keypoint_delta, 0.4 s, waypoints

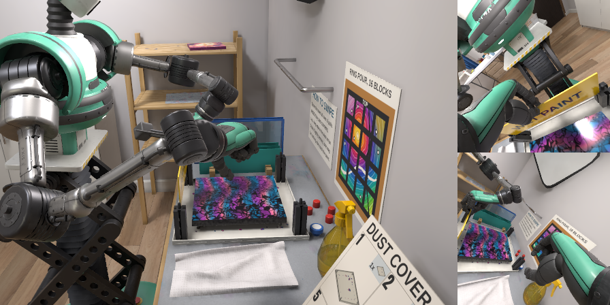R 5 314 684, 22 88 42, 41 -47 78, 17, tips 15 24 124, 16 69 126, 7 44 74, -10 40 66, -21 39 60. L -140 424 997, -9 100 -2, 99 9 9, 0, tips 15 -41 124, 24 -52 126, 6 -53 125, -10 -43 56, -22 -42 51. Base. Camera 613, -1 39 92, 100 2 0

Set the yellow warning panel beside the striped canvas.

R500500500502498504498502497t501500500i500500500m500500500r500500499l500500500 L500506497500499502500499502t510454468i492526484m498522486r500500500l500500500 B500500500
